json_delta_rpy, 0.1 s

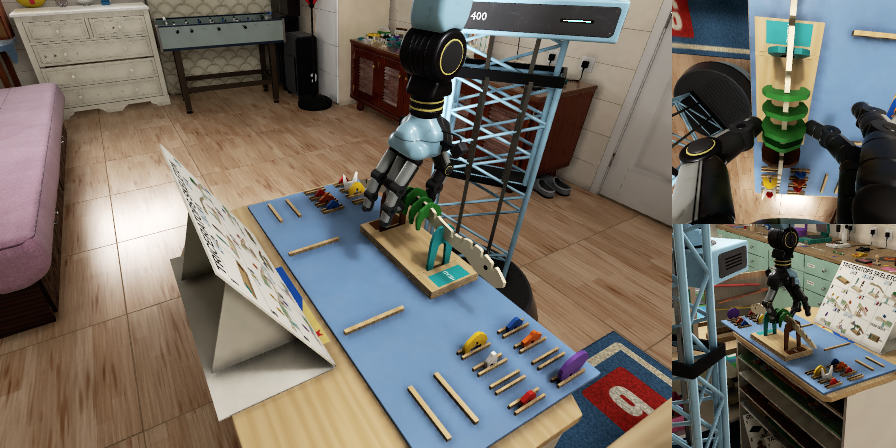R 552 -57 931, 0 0 -100, 84 -55 0, 55, tips 0 -40 176, 30 95 176, 0 38 178, -30 95 176. Base. Camera 1263 129 1348, -74 -38 -56, -46 89 -1

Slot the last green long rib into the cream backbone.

{"arm": {"position": {"x": 0.2, "y": -0.1, "z": -2.3}, "grip": 0.27}}
